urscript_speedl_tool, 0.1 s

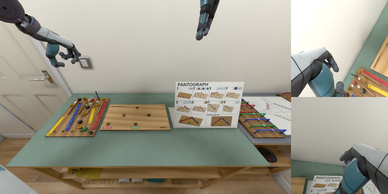R 208 42 433, 0 100 0, 45 0 89, 119, tips 21 -14 152, 30 130 154, 6 130 155. L -400 189 492, -22 97 6, -41 -4 -91, 19, tips 24 -31 133, 26 -86 135, 9 -54 93. Base. Camera 570, 0 63 77, 100 0 0

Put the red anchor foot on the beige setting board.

speedl(in_tool([0.000, 0.000, 0.000, 0.00, 0.00, 0.00]), a=5) # right
rq_move(0) # right
set_thumb([0.000, 0.000, 0.000]) # right
set_index([0.000, 0.000, 0.000]) # right
set_middle([0.000, 0.000, 0.000]) # right
speedl(in_tool([-0.046, 0.032, 0.086, -0.01, 0.05, -0.07]), a=5) # left
rq_move(214) # left
set_thumb([0.000, 0.000, 0.000]) # left
set_index([0.000, 0.000, 0.000]) # left
set_middle([0.000, 0.000, 0.000]) # left
set_base([0.000, 0.000, 0.00])
